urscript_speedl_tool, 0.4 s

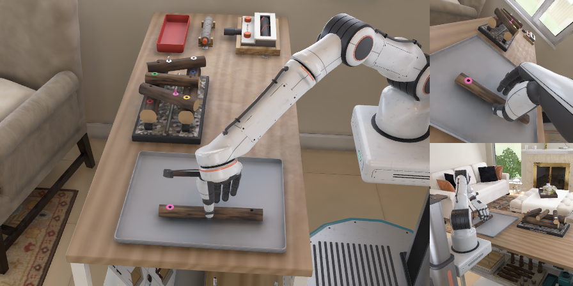R 4 1024 1093, 1 100 0, 4 0 100, 39, tips 22 36 176, 30 96 178, 5 97 178, -18 98 172, -39 100 155. Base. Camera 1072, 1 60 80, 100 -2 0

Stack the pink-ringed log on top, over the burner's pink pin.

speedl(in_tool([0.001, -0.001, 0.022, 0.00, 0.00, 0.00]), a=5)
rq_move(182)
set_thumb([0.000, 0.000, 0.000])
set_index([0.000, 0.000, 0.000])
set_middle([0.000, 0.000, 0.000])
set_ring([0.000, 0.000, 0.000])
set_little([0.000, 0.000, 0.000])
set_base([0.000, 0.000, 0.000])
